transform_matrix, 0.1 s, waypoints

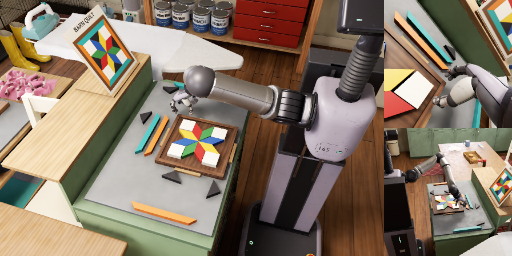R -80 -540 924, 2 16 -99, -8 -98 -16, 53, tips 13 7 105, 20 72 105, 6 72 105, -8 34 55. Base. Camera 870 -234 1846, -67 -19 -71, -27 96 0
matrix: 0.997 -0.080 0.018 -0.080 -0.081 -0.984 0.158 -0.540 0.005 -0.159 -0.987 0.924; gripper: 0.053; thumb: 0.013 0.007 0.105; index: 0.020 0.072 0.105; middle: 0.006 0.072 0.105; ring: -0.008 0.034 0.055
base: 0.000 0.000 0.000

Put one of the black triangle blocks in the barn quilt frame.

matrix: 0.970 -0.242 0.017 -0.206 -0.242 -0.969 0.042 -0.630 0.006 -0.044 -0.999 0.924; gripper: 0.055; thumb: 0.013 0.006 0.105; index: 0.020 0.073 0.105; middle: 0.006 0.073 0.105; ring: -0.008 0.034 0.056
base: -0.001 0.000 0.000
